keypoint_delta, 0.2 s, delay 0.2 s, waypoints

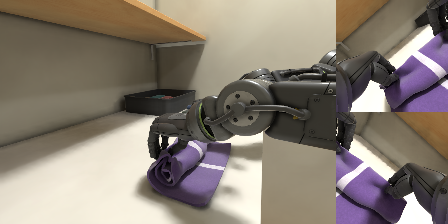R 67 159 482, -43 90 7, -83 -43 35, 3, tips 14 26 104, 18 42 105, 4 40 106, -11 39 103, -23 40 91. L -9 162 347, -29 90 32, 73 43 -53, 2, tips 15 -27 104, 18 -43 106, 3 -41 107, -11 -39 103, -24 -40 92. Base. Camera 220, 0 22 97, 100 1 0

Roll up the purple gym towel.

R548512477437460526451455522t505541476i496475484m501487491r500500499 L547511472443461539454456530t505459475i495527484m502515490r500501499l500500500 B500500500
